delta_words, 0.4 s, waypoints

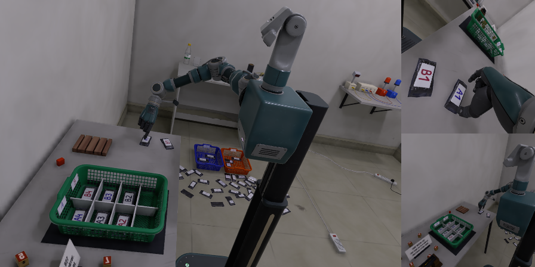R -120 733 1203, -14 99 0, -5 -1 -100, 47, tips 15 5 124, 15 89 125, 7 43 74, -10 41 66, -21 39 59. Base. Camera 784, 10 49 87, 98 -21 0

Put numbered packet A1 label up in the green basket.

R down 38 cw 1 open 25t500483499i500516499m500500500r500500499l500500500
